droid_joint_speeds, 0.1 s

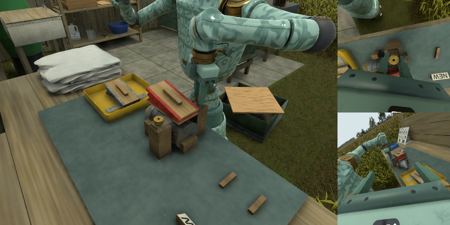R joints 55 36 -22 124 -96 77 -32, 402 -58 1237, 5 98 -21, 99 -8 -13, 110. L joints 78 91 -66 120 -126 115 160, 356 439 1039, 1 0 -100, 19 98 0, 26. Torso joints 340. Base. Camera 683 891 1397, -35 -71 -61, -90 44 0

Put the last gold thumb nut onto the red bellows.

[0.00, 0.00, 0.01, 0.01, 0.00, 0.00, 0.00, 0.00, -0.10, 0.01, 0.08, 0.00, 0.03, -0.04, -1.94, 0.85, 0.000, 0.000, 0.000, 0.00]
